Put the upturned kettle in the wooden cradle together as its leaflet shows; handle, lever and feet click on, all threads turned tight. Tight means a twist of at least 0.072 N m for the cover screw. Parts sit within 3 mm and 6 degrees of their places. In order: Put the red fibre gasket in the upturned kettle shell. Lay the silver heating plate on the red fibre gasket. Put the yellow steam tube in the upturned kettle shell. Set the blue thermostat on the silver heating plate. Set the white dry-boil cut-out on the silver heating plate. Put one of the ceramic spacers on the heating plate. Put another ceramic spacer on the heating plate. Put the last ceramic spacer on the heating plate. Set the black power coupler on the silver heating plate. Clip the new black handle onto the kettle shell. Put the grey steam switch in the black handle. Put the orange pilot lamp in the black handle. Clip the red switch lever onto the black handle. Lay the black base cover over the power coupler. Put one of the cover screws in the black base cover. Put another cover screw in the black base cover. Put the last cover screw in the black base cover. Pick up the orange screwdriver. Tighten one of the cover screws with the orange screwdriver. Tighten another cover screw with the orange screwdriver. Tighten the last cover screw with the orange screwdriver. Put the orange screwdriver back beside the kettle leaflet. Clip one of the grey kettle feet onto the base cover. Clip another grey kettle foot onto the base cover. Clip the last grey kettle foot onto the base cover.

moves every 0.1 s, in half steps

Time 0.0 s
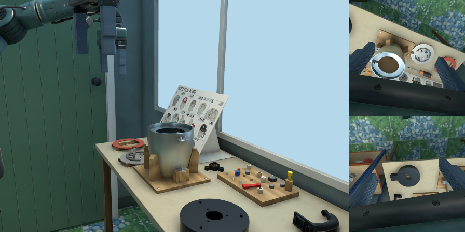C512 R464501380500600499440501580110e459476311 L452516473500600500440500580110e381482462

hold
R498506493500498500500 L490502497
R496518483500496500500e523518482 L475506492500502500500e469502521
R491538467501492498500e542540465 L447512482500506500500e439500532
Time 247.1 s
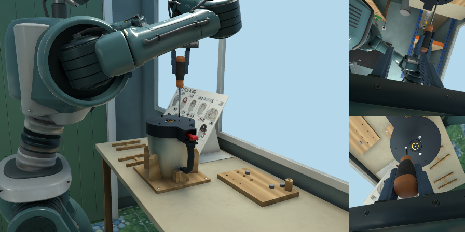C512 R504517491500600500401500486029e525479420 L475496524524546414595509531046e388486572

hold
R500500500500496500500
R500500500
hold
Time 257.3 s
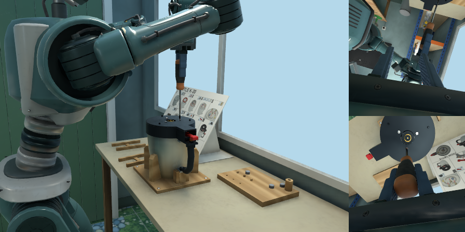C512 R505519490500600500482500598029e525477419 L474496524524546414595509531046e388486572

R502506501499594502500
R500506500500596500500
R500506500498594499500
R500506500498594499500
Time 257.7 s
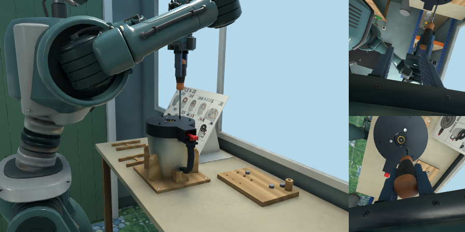C512 R505519491500600500549500587029e523473418 L474496524524546414595508531046e388486572

R501506498500594500500
R501506498500594500500
R501506498500594500500
R500506500498594499500
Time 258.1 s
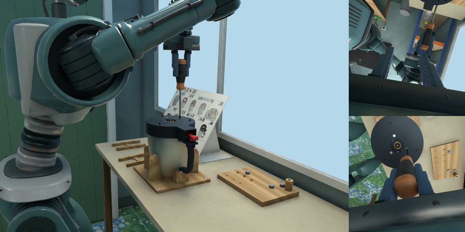C512 R505519490500600500593500536029e522470417 L474496524524546414595509531046e388486572

R502506501497594500500
R502506501497594500500
R501506498498596499500
R501506498498594499500
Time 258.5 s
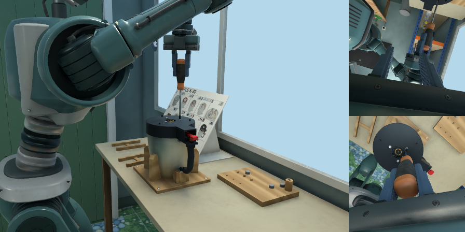C512 R505519490500600500595500468029e520466416 L474496524524546414595509531046e388486572

R501506498498594499500
R500506500498594499500
R500506500498594499500
R501506498497596500500
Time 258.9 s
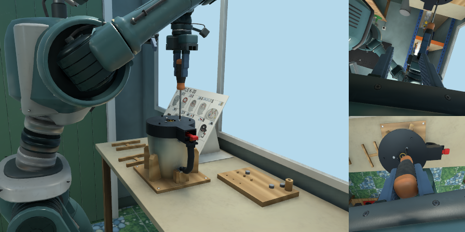C512 R505519490500600500553500415029e517461416 L474496524524546414595508531046e388486572

R501508498499594502500
R501508498497594500500
R500506500497594500500
R500506500497594500500
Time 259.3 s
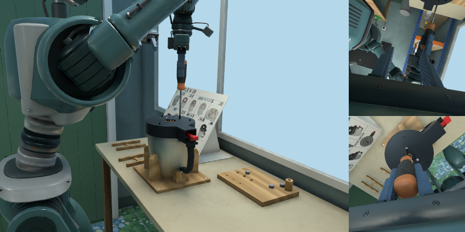C512 R505519490499600500486500401029e513456415 L474496524524546414595509531046e388486572

R500506500498594499500
R500506500498594499500
R500508500497594500500
R500506500499594502500
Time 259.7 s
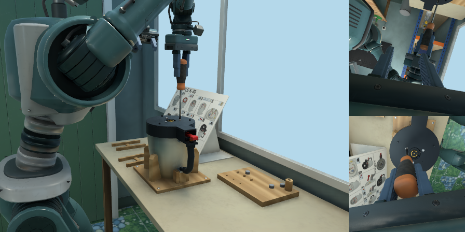C512 R505519490499600500426499432029e508451416 L474496524524546414595509531046e388486572

R501506498500596500500
R500506500498594499500
R500506500497582500500
R502506501499550502500
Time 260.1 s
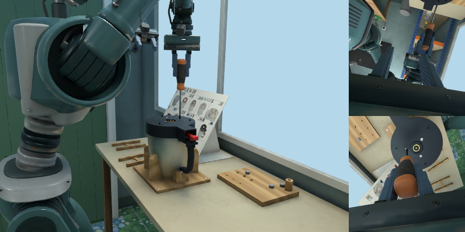C512 R505519490499600500401499488029e502446417 L474496524524546414595509531046e388486572

R500506500500518500500
R500506500
hold
R500504500e495496503
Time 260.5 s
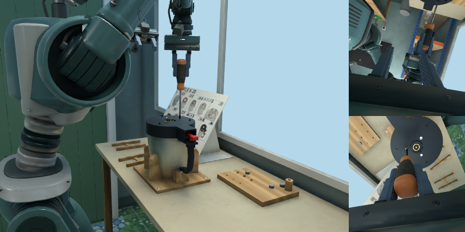C512 R505519490499600500400499491029e500445417 L474496524524546414595509531046e388486572

R500498500e490494502
R499492502498486499500e497500500
R499490502498444499500e518512497
R500496500500404500500e535524493
